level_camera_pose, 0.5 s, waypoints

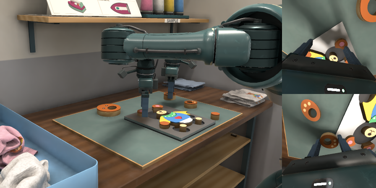R 139 327 1158, 0 100 0, -19 0 -98, 55. L 23 337 979, 0 100 0, -3 0 100, 102. Base. Camera 401, 1 28 96, 100 -3 0
R535582539500600500481500402055 L506584495500600500497500600102 B500500500

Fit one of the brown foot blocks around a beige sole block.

R539582504500600500422500438052 L480584501499600499511501599108
